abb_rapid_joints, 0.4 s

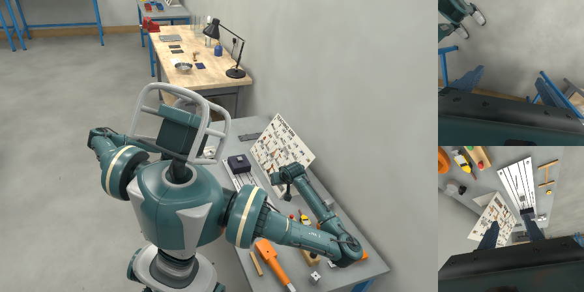R joints 33 66 -32 130 60 -74 18, 444 -246 1059, 53 23 -82, -52 85 -10, 53. L joints 69 58 -98 103 72 -67 3, 414 288 864, 1 0 -100, 71 70 0, 110. Torso joints 485. Base. Camera -504 -321 1956, 73 28 -62, 39 -92 5
T_ROB_R: MoveAbsJ [32.8,66.1,-31.9,130.0,60.4,-74.0,18.0], vmax, fine, tool0;
T_ROB_R: g_MoveTo 52.5;
T_ROB_L: MoveAbsJ [68.5,58.4,-97.6,102.6,72.2,-67.4,3.4], vmax, fine, tool0;
T_ROB_L: g_MoveTo 110.0;
Set_torso [484.7];
Set_base [0.0,0.0,0.0];

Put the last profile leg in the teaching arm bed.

T_ROB_R: MoveAbsJ [21.1,71.6,-27.4,131.5,41.0,-57.5,29.9], vmax, fine, tool0;
Set_base [0.1,-0.1,0.0];
